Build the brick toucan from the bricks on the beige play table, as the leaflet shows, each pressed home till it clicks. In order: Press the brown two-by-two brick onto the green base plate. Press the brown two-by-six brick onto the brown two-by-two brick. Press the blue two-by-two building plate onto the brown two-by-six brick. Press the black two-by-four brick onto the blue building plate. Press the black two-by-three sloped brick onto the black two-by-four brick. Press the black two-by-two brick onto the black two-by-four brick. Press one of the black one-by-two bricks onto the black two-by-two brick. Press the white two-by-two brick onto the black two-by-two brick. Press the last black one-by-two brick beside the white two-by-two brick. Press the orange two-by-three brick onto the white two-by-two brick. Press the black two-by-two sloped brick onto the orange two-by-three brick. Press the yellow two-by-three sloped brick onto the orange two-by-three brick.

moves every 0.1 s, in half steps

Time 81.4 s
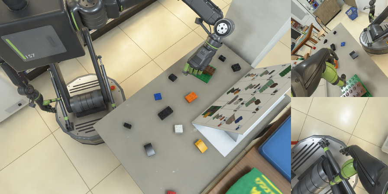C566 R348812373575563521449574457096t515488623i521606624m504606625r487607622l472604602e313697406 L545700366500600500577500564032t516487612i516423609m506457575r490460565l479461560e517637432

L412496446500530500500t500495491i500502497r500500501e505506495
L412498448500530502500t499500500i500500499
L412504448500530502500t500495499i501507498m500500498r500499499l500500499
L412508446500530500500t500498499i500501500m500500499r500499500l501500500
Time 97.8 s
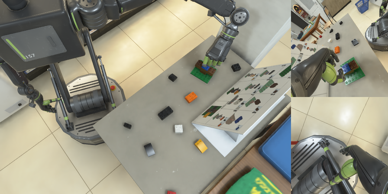C566 R348812373575563521449574457096t515488623i521606624m504606625r487607622l472604602e313697406 L566700377500600500561500579016t517475607i517431610m506457576r490460566l479461560e520638427

Lt500525517i502472516m498477541
Lt499532511i504472509m500445543
Lt499524503i506481501m501448526
Lt498512499m502463507
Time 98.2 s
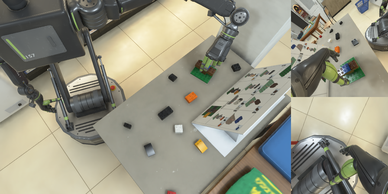C566 R348812373575563521449574457096t515488623i521606624m504606625r487607622l472604602e313697406 L566700377500600500561500579089t517507624i521397625m505410625r490460566l479461560e520638427

Lt498505499i503497499m501484500
hold
hold
L497496496500498500500t500498501i500501500m500501500
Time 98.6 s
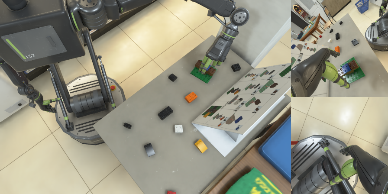C566 R348812373575563521449574457096t515488623i521606624m504606625r487607622l472604602e313697406 L566700377500600500561500579096t515512623i524396625m506394625r490460566l479461560e520638427

L488492486500490500500t500489501i500511500m500512500
L475486475500482500500t500488501
L461486459500472500500t500488501i500508499m500511500
L452488448500466500500i500510500m500512500
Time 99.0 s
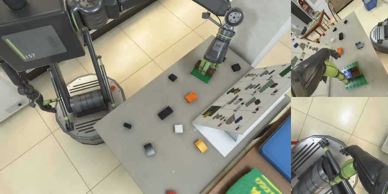C566 R348812373575563521449574457096t515488623i521606624m504606625r487607622l472604602e313697406 L562698372500600500550500586078t515500626i523408625m506407625r490460566l479461560e517637433

L449490445500464500500i500512500m500512500
L447494445498464502500t500497498i500511500m500512500e478496533
L447496443498464502500t500493499i500504500m500505500
L449496443500464500500t500490500i500504500m500505500
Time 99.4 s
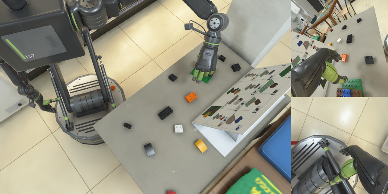C566 R348812373575563521449574457096t515488623i521606624m504606625r487607622l472604602e313697406 L550697360500600500525500597058t515493624i523421626m506420626r490460566l479461560e513635439

L449496445500464500500t500499500i500501500m500501500
L449496445500464502500t500497500i500505499m500505499l500500499
L449498445500464502500t500496500i500501500m500501500l501500500
L447500443500464500500l501500500
